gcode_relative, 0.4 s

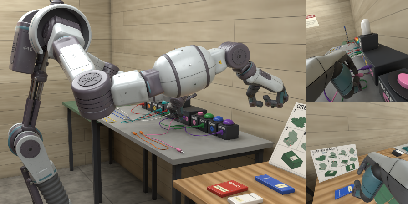R 583 -755 301, 30 36 -88, 76 -65 0, 10, tips 24 37 133, 26 80 135, 9 54 92. L 814 217 42, 36 22 -91, 6 -97 -22, 0, tips 25 -43 134, 27 -71 136, 9 -56 78. Base. Camera -357 -1733 553, 45 88 -17, 89 -46 -1

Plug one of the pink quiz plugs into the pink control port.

T1 G91 G1 X0.0 Y0.0 Z0.0 A0.0 B0.0 C0.0 S10.0
T2 G91 G1 X7.8 Y-0.4 Z-0.6 A0.0 B0.1 C-0.5 S0.0
